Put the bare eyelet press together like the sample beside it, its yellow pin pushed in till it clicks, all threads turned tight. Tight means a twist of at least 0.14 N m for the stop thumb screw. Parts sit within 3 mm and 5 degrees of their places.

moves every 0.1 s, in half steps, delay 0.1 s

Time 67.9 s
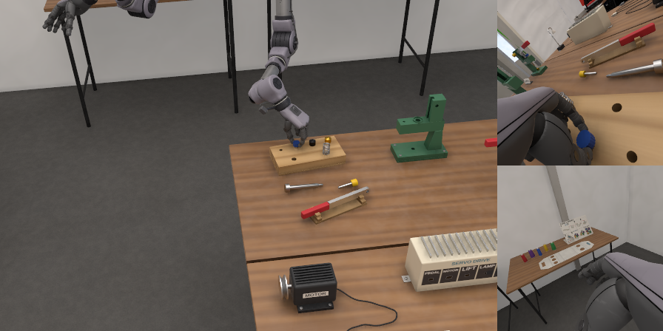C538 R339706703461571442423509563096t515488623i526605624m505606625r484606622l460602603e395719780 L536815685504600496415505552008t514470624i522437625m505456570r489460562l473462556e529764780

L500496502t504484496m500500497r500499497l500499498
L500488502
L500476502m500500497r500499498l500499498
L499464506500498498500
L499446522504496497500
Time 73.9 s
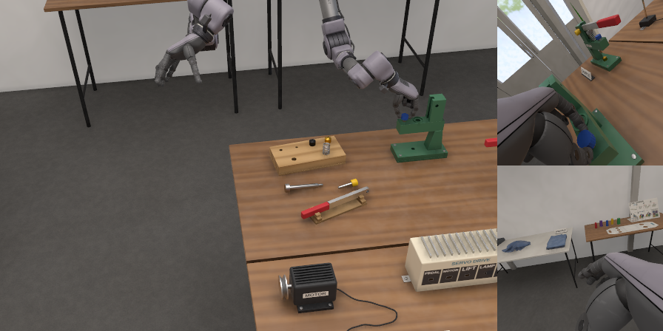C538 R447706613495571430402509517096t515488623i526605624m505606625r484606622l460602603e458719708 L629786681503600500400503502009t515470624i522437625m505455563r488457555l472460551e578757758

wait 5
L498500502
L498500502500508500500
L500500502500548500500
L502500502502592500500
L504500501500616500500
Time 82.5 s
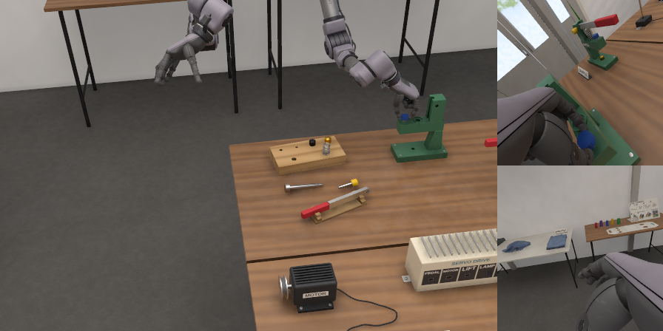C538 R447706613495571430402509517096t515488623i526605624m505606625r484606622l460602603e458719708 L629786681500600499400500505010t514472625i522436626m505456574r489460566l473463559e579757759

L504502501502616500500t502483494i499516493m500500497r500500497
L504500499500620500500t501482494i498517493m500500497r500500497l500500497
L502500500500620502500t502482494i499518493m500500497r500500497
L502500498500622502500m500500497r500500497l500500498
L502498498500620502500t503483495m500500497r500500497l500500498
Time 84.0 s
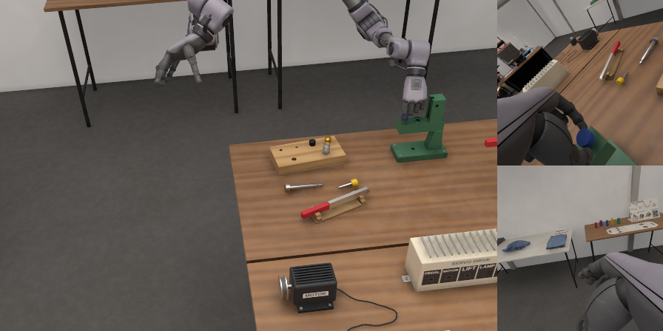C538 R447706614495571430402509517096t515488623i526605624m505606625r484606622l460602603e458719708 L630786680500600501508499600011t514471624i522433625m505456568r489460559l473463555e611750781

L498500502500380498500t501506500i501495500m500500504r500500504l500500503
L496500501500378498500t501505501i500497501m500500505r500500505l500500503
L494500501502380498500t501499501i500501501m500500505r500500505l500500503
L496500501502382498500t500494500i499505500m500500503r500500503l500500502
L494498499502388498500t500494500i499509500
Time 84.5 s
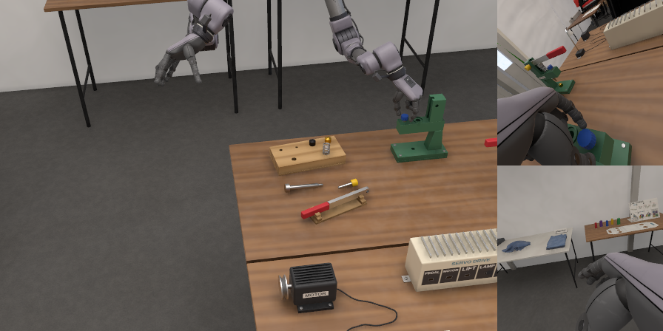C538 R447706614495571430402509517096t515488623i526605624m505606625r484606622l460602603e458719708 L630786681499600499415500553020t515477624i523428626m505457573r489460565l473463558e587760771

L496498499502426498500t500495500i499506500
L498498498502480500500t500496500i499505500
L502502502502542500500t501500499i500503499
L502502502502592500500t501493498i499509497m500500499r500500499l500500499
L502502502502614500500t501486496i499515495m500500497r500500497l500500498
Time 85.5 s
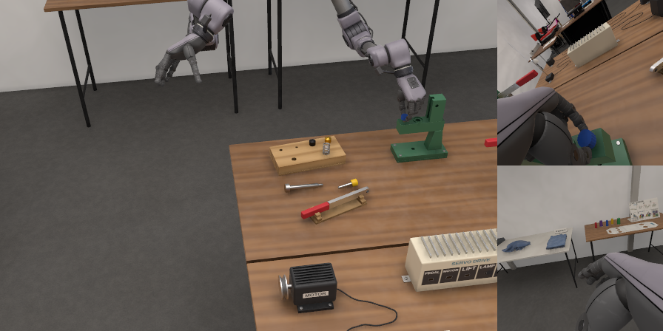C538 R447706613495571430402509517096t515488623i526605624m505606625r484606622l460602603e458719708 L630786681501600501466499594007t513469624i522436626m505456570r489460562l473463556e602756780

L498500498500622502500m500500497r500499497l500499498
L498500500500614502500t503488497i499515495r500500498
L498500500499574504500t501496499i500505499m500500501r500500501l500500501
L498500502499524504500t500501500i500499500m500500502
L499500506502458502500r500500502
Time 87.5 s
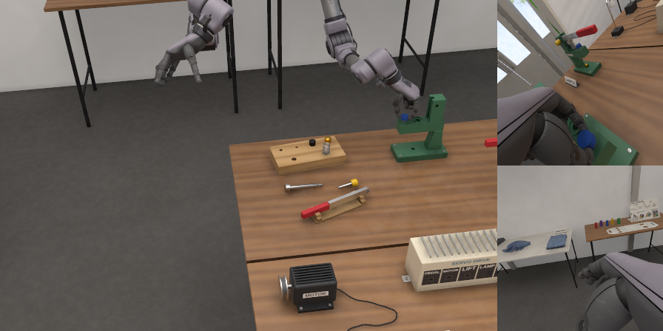C538 R447706613495571430402509517096t515488623i526605624m505606625r484606622l460602603e458719708 L630786681500600500406500535009t515471624i522436626m505456574r489460565l473462559e583759766

L502500498500622502500m500500497r500500497
L500500498500622502500m500500497r500500497l500500498
L500500498498622502500t504485495m500500497r500500497l500500498
L500500498498622502500m500500497r500499497l500500498
L500500500500620502500
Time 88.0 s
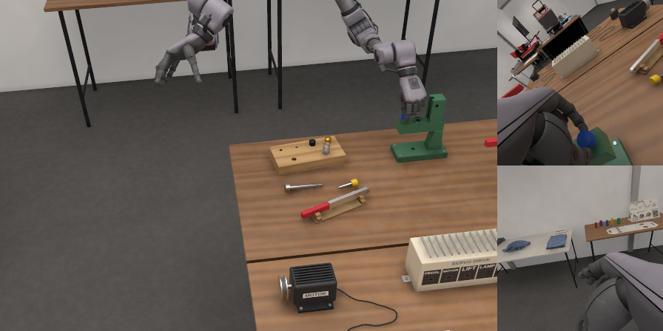C538 R447706613495571430402509517096t515488623i526605624m505606625r484606622l460602603e458719708 L630787680501600501488499599007t513469624i522436625m505456568r489460560l473462555e607753781

L498498500500612502500m500500497r500499497l500499498
L498498500498574502500
hold
L499498504500506502500m500499498r500499499l500499498
hold
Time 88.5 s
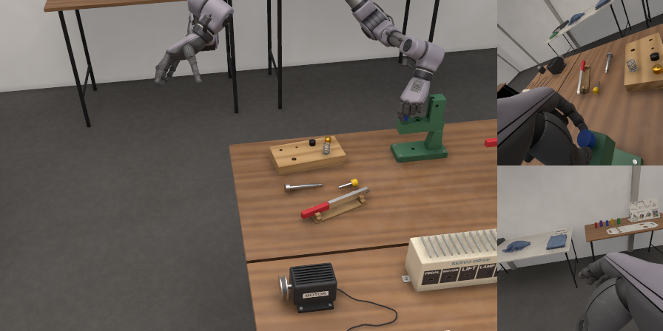C538 R447706613495571430402509517096t515488623i526605624m505606625r484606622l460602603e458719708 L630786679501600499559500581007t514469623i522436625m505456565r488458556l473461553e615744772

hold
L500500502500500500500
hold
hold
hold
L500500502
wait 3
Lt505486496l500499500
Lt502493498i499509497
L499498504502494500500t499500500i500500501l500501500
L499500504502452500500t500501500i500499500l500501500
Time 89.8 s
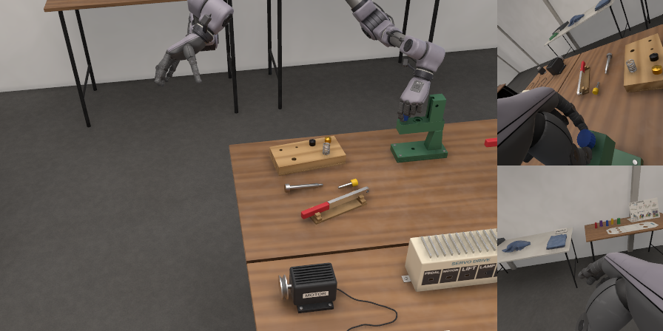C538 R447706613495571430402509517096t515488623i526605624m505606625r484606622l460602603e458719708 L630786679500600499559501581009t514469623i522435625m505455563r488457556l472460551e615744772

L501500506502408500500
L499502506500386500500t501501500i500500499
L498500502498380500500t500502500i500500499
L498498502498378500500t500506500i500497499m500500501r500500501l500500501
L498500502500380498500t501506501i501495500m500501505r500501505l500501504
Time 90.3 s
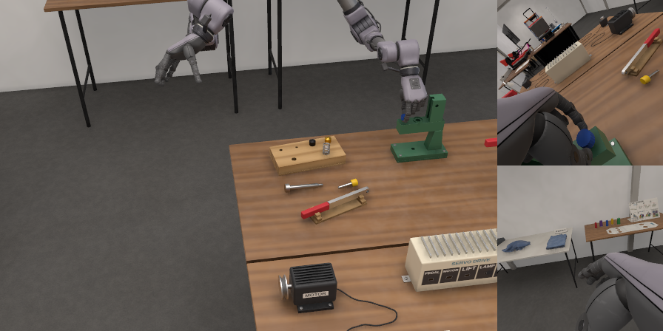C538 R447706614495571430402509517096t515488623i526605624m505606625r484606622l460602603e458719708 L630787681499600500477500597012t513471623i522432625m505455563r488457556l472461551e607753781

L496500501500378498500t501505501i500497501m500502507r500503506l501502505
L494500501502382498500t501499501i500500501m500501510r500502509l500501507
L496498501502380498500t501494500i500505500r500501506
L496498499502388498500i499508500l500500503
L496498499502428498500t500495500
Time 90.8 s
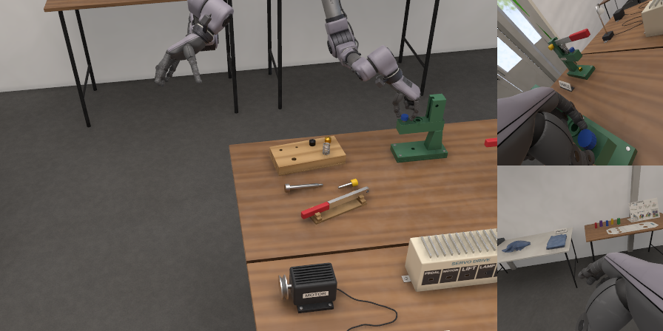C538 R447706614495571430402509517096t515488623i526605624m505606625r484606622l460602603e458719708 L630786681499600499403500524013t515473624i522432626m505457574r489460566l473462559e583759766

L498500498502478500500t500501500i499506500
L502502502502542500500t501497499i500505498m500500499
L502502502502592500500t501490497i499511496m500500497r500500498l500500498
L502500502502616500500t502482495i499516494r500500497
L502500500500622500500t501482494i498518493m500500497r500500497l500500497
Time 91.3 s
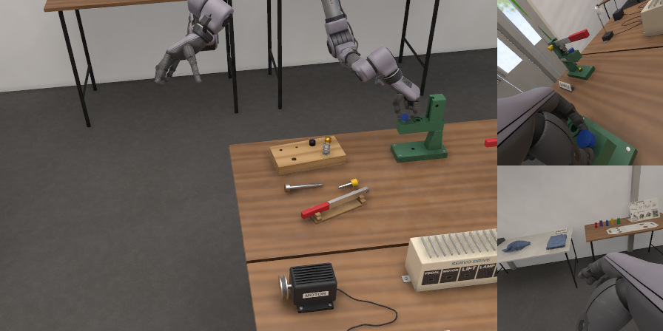C538 R447706613495571430402509517096t515488623i526605624m505606625r484606622l460602603e458719708 L630787681500600500410500544009t515470624i522436626m505457573r489460565l473463558e583759765

L502500498500622500500i498519493m500500497r500500497
L502498498500622502500m500500497r500500497l500500498
L502498498500624502500t503484495m500500497r500500497l500500498
L502500498498620502500m500500497r500500497l500500498
L500500498500620502500
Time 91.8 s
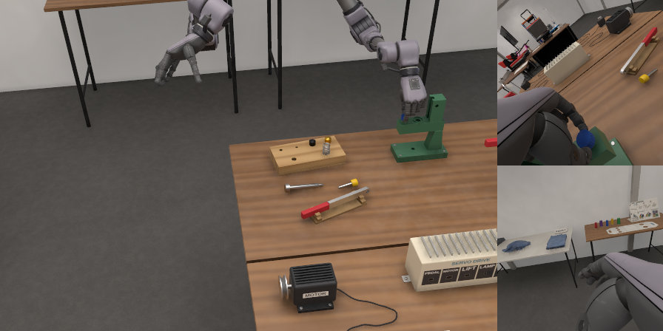C538 R447706613495571430402509517096t515488623i526605624m505606625r484606622l460602603e458719708 L630787680501600501499499600008t514469624i522436625m505457568r489460560l473463555e606753781

L500498500500612502500t503488497i499514496m500500498l500500499
L500498500498576502500t501496499i500505499m500500501r500500501
L500498502498524502500t499500500i500499500l500500501
L501500504500458502500t499500500
L501500504502408500500t500501500
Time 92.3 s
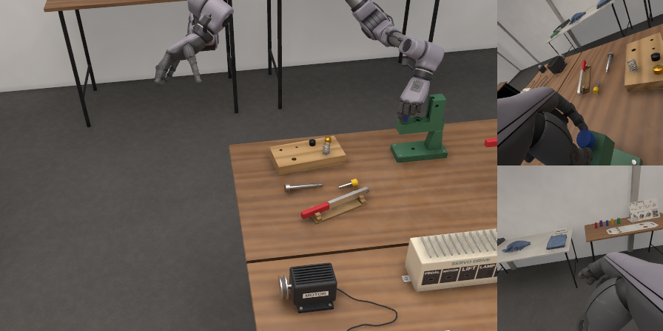C538 R447706613495571430402509517096t515488623i526605624m505606625r484606622l460602603e458719708 L630786680500600500555500584010t514470624i522434626m505457567r489460560l473463554e615744772

L499502504500386500500i500500499
L498500502498382500500t500503500i500499500
L498500502498380500500t500506500i500496500m500500502r500500502l500500501
L498500502500382498500t501506500i501495500m500500504r500500504l500500503
L496498503500380498500i500498500m500500505r500500505l500500503
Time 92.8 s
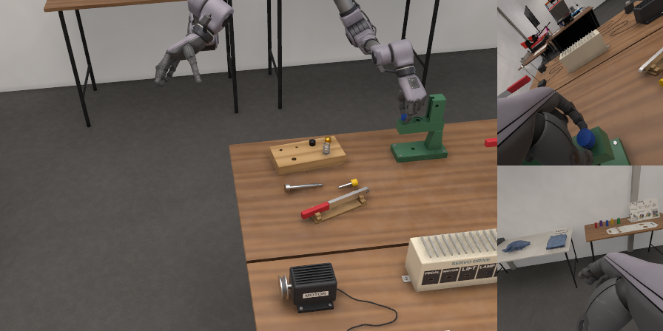C538 R447706614495571430402509517096t515488623i526605624m505606625r484606622l460602603e458719708 L630787681499600500456500590016t514474624i523430626m505457569r489460561l473463555e602756781

L494498501502380498500t501498501i500503500m500500505r500500504l500500503
L496500501502380498500t500493501i499508500l500500502
L494500499502386498500t500493500i499510500
L496498499502428498500t500494500i499506500
L498498498502480500500t501497499i500504499
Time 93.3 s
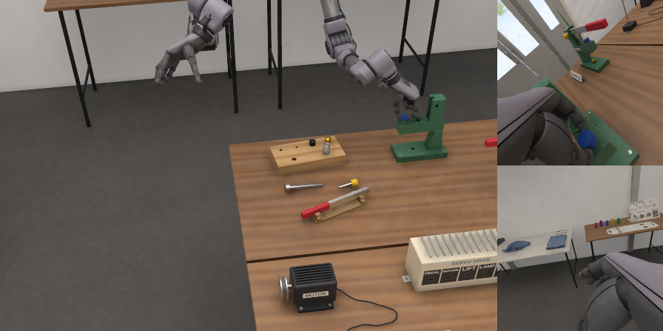C538 R447706613495571430402509517096t515488623i526605624m505606625r484606622l460602603e458719708 L629786681500600499400500507010t514471625i522435626m505457574r489460566l473463559e581758762

L500502500502544500500t502490497i499511496m500500498r500500499l500500499
L502502500502592500500t503484495i499517494m500500497r500500497l500500497
L504500501502614500500t502482494i498519493m500500497
L504500499500620500500t502482494m500500497r500500497l500500497
L502500500500620500500m500500497r500500497
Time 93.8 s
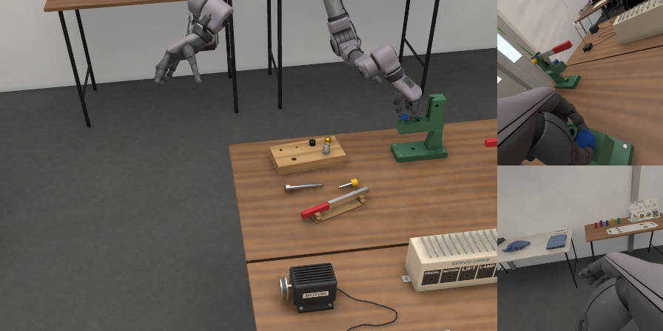C538 R447706613495571430402509517096t515488623i526605624m505606625r484606622l460602603e458719708 L630787681500600501422500563008t515469624i522436626m505457571r489460563l473463556e586760770

L502500500500622502500i498519493m500500497l500500498
L502500498500624502500m500500497r500500497l500500498
L502500498500620502500
L502500498500618502500m500500497r500499497l500499498
L500498498500614502500t503487496i499515495
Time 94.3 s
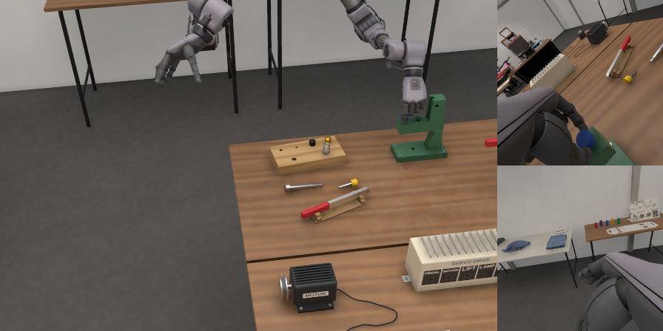C538 R447706613495571430402509517096t515488623i526605624m505606625r484606622l460602603e458719708 L630787680501600501520499598007t514469624i522436626m505457567r489460559l473462553e610750780

L500498500498574502500t501496499i500505499m500500501r500500501l500500501
L500498502498522502500t500501500i500499500
L503500504502458502500
L503502504502408502500
L499502506500384500500t500501500i500500499
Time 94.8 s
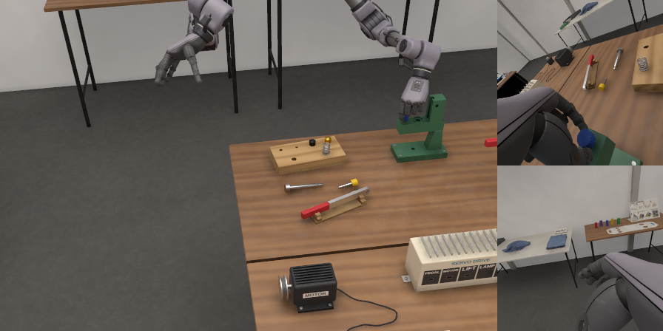C538 R447706613495571430402509517096t515488623i526605624m505606625r484606622l460602603e458719708 L631787680500600501540499592010t514470624i522433626m505457567r489460559l473462554e615745775

L497500505498380500500t500503500i500498500
L498500502498378498500t500507500i500495499m500500502r500501502l500500501
L498500502500380498500t501507500m500500504r500501504l500500503
L496498501500382498500i500498500m500500505r500500505l500500504
L496498501502380498500t501498500i500502500m500500505r500500505l500500504
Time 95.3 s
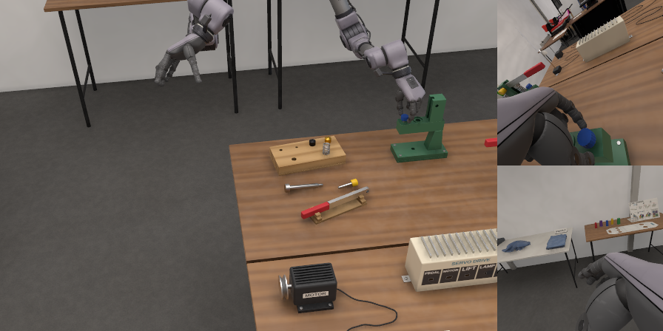C538 R447706614495571430402509517096t515488623i526605624m505606625r484606622l460602603e458719708 L630787681499600500437500578019t514477624i523428625m505457570r489460562l473462556e597758778

L494500499502380498500t500493500i499506500
L494500499502388498500t500490500i499509500
L496498499502426498500t500497500i499510500
L498498498502478500500t500502500i499505500
L500500500502542500500t502495499i500506498m500500499r500499499
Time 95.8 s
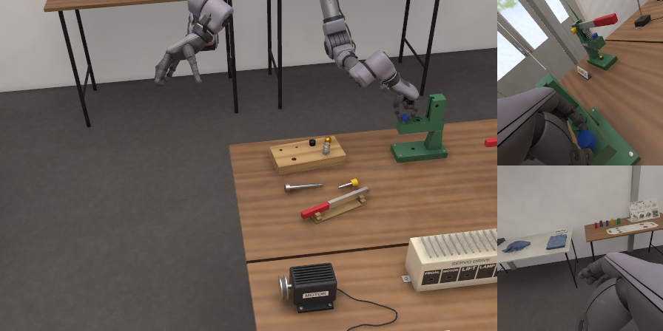C538 R447706613495571430402509517096t515488623i526605624m505606625r484606622l460602603e458719708 L629786681500600499400500503010t514472624i522435626m505457574r489460566l473462559e579757759

L502502502502592500500t502486496i499511495m500500497r500500497l500500498
L502502502500616500500t502483496i499516494
L504500499500620500500t501484495i499518493m500500497r500500497l500500497
L504500497500622500500m500500497r500500497
L502500498500620502500m500500497r500500497l500500498
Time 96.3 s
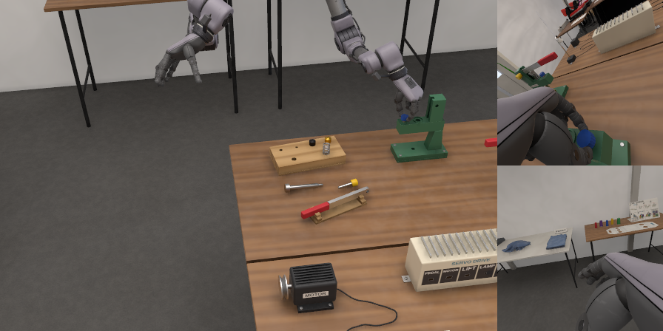C538 R447706613495571430402509517096t515488623i526605624m505606625r484606622l460602603e458719708 L630787681500600501438500579008t515469624i522436625m505457571r489460562l473462556e591759774

L502500498500620502500m500500497r500500497l500500498
L502500500500622502500m500500497r500499497l500500498
L500500500500624502500
L500498498498614502500i499517494m500500497r500499498l500499498
L500498500498572502500
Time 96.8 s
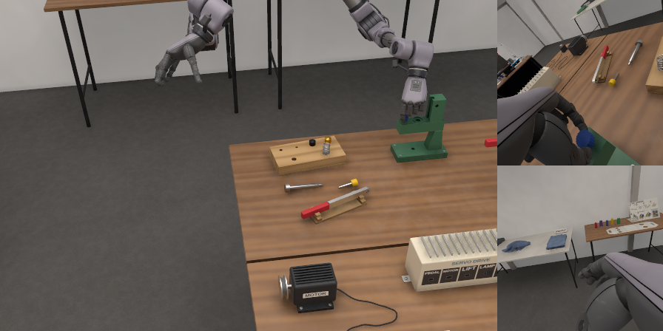C538 R447706613495571430402509517096t515488623i526605624m505606625r484606622l460602603e458719708 L630787680501600501541499591007t514469623i522436625m505457566r488459558l473462554e613748778

L500498500498530502500
L500498502500506502500t503488497i499515495m500499498r500499499l500499499
Lt503490497i499513496l500499499
Lt503492498i499512496m500499499r500499499l500499499
Lt502493498i499510497
Lt501497499i500503499
L500500502500494500500t499500500i500499500r500501501l500501501
